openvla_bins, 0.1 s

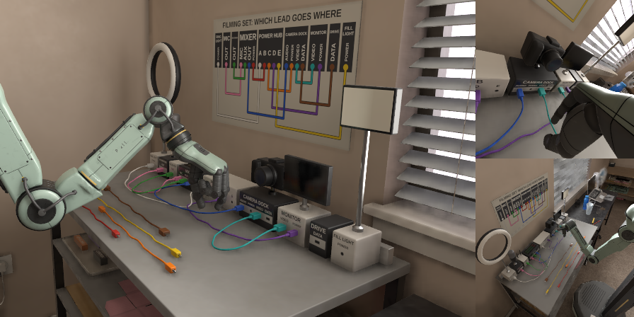R -71 113 1062, 0 98 21, 97 6 -24, 11, tips 19 34 149, 21 78 150, 8 52 90, -13 49 80. Base. Camera 1217, 3 -98 -22

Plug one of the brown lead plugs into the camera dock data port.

123 128 127 120 117 126 25 128 128 128 128 128 128 128 128 128 128 128 128 128 128 128
